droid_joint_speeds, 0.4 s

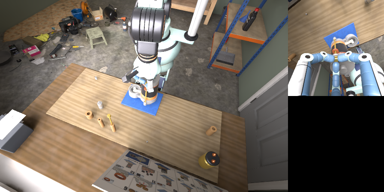R joints -13 17 97 0 63 159, 438 105 1009, -11 0 -99, -83 -56 9, 10, tips 0 -13 131, 11 7 132, -12 7 132. Torso joints 251. Base. Camera 782 206 1438, -54 -17 -82, -36 93 4

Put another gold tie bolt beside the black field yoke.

[0.00, -0.01, 0.00, 0.00, 0.01, 0.00, 0.87, 0.000, -0.005, 0.001, 0.004, 0.002, 0.000, -0.003, 0.000, 0.000, 0.000, 0.000, 0.000, 0.000]
